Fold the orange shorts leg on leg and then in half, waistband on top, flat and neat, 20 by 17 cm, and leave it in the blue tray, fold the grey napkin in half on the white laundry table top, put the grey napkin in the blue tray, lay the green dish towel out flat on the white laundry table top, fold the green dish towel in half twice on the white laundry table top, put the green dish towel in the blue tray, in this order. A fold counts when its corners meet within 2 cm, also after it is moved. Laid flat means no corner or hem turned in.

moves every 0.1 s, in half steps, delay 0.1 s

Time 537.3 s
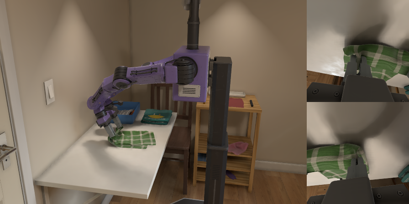C518 R446672661544590492514502599003e493587696 L440672627543590491514503599010e464573582

L498498501
hold
hold
hold
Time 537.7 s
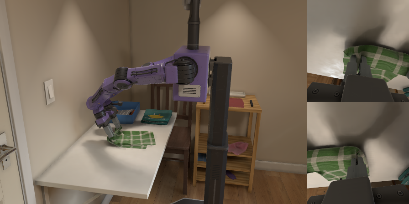C518 R445672661542590492513502599003e493588695 L439672627542591492514503599010e464574583

R493500504500502500524 L493500499500500500516
R484498508501500502534 L484498499501500502526
R473488514504500516500 L471490497503500514500
R470476516507500530505 L464478496507500530504
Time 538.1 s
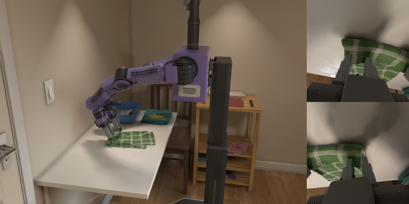C518 R444672662542591492514502599035e492588694 L438672627542591492514502599036e464574583

R474458516508500541500 L466460491508498541500
R486448512507498544504e511434603 L477446490507494544504
R494438510507496544500e514436592 L482438487507492544500
R503438505505496540500 L487436484506490542500
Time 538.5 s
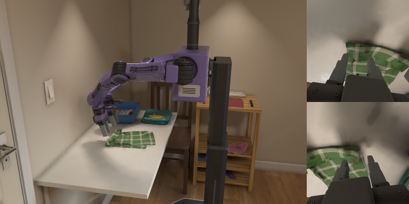C518 R439667665523597496513501599044e492579707 L432667626523597496512502599044e462564575

R532444492504496529500 L495440482505492531500
R566454479502498517500 L509444482503492519500
R592462469e519456544 L517448480502494508500
R602464467501500502500e516460535 L518452482501494506500
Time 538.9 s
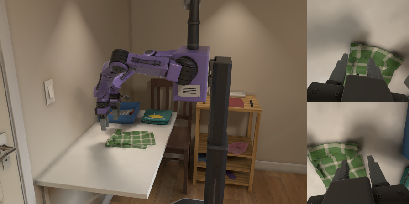C518 R443657664503600500511500599044e496569719 L431656623503600500507500600044e463549567

R604464466500500500500e516466530 L513466486
R604464466500500500503e514464522
R604464466501500502500e511466517
R597466469e507468510
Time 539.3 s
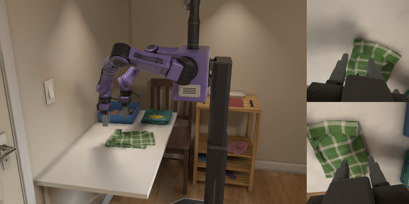C518 R461651658501600500511500599045e499562725 L433650621500600500504500600044e464543563

R569476477
hold
R512498496
hold
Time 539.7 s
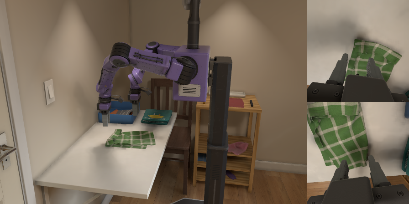C518 R473646654500600500511500599047e500558726 L433650621500600500504500600044e464543563

hold
hold
hold
R518524482500504500497 L521520527500506500518
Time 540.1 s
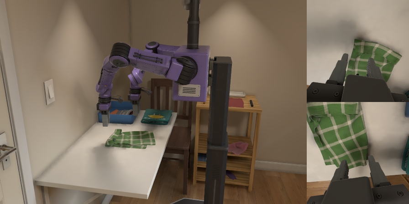C518 R474646654501600500511500599047e500558726 L433650621500600500504500600044e464543563

R531552465500508500495 L542540555500512500534
R546574453500510500500e474542459 L559560577500518500500
R548578450500510500500e474548455 L563562582500520500516e497536576
R551576451500512500500e478554453 L563564582500520500500
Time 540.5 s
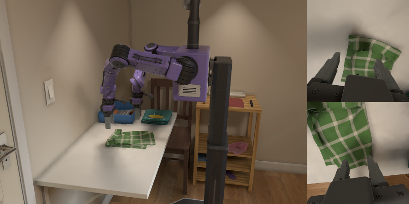C518 R478653650501600500515499599042e497561722 L438655628500600500510500600078e463546569

R549576452500512500500 L561562577500518500500
R539580459 L548568556500512500500
R526584468498504501497 L532574535
R517586477498500501497e498560470 L518578518
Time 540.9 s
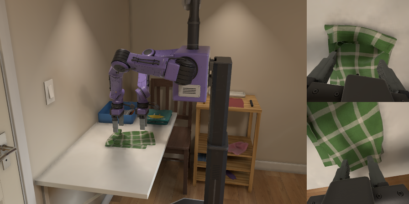C518 R486666641501600501521499598042e493570713 L449666641501600499520501598094e464553582

R513584482e502562474 L512578510
R510570488e505554479 L508566507
R506552495 L502550504
R502530499 L487528505
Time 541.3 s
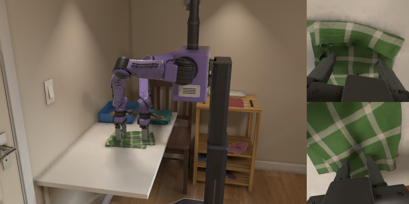C518 R488681638501600500521500598039e493580708 L451679643501600499521501598094e464564587

L470514507
L457504509
L453502509
L455502508
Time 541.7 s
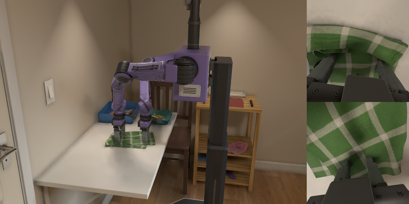C518 R488683638500600500521500598039e493581707 L448683644500600500521500598094e465568588

L459500508
L461500507
L463500508
L473502505
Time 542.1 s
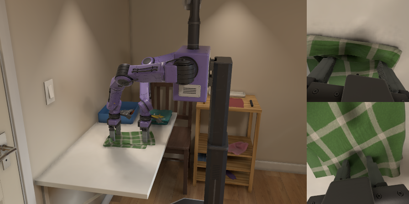C518 R488683638500600500521500598039e493581707 L441683646501600500521500598094e465572589

L484502504
hold
hold
hold
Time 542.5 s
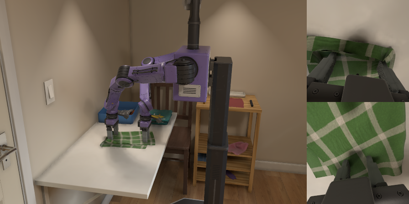C518 R488683638500600500521500598039e493581707 L438683646500600500521500598094e466573590

hold
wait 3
L483502502
L469502505
L457502509
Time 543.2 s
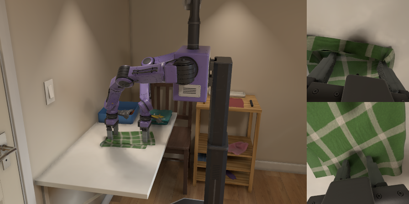C518 R488683638500600500521500598039e493581707 L437683647500600500521500598094e466574590

L451502510
L452502512
L449504511
L451504510
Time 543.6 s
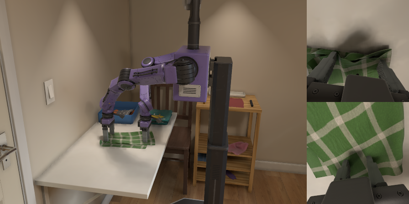C518 R488683638500600500521500598039e493581707 L430683648501600499521501598094e468578593

L453504509
L452502512501502502500
L456496519504504503490
L465482507501500502490e534540534
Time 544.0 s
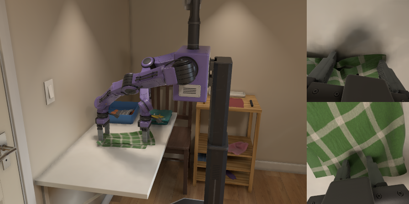C518 R488683638500600500521500598039e493581707 L422683650501600500521500598094e473586599

L475454500500500500490e484488483
L486440478498498501476
L502438461
L518446443500500500480
